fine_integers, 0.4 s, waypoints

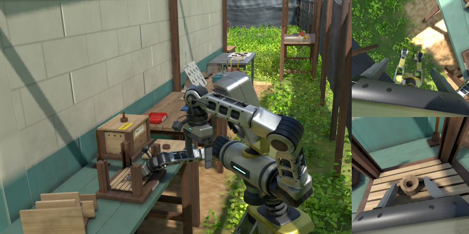R 339 -619 62, 61 -61 -50, -70 -71 0, 70. L 334 72 419, 0 0 -100, 0 -100 0, 110. Base. Camera 870 1011 906, -42 -86 -30, -89 45 -5
33916,-61949,6235,22539,-9329,12983,6954,33401,7224,41856,31406,17,8,11000,0,0,0

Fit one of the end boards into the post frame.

33928,-61897,18138,22542,-9328,12985,6954,33399,7225,41857,31406,17,8,11000,-25,0,-4
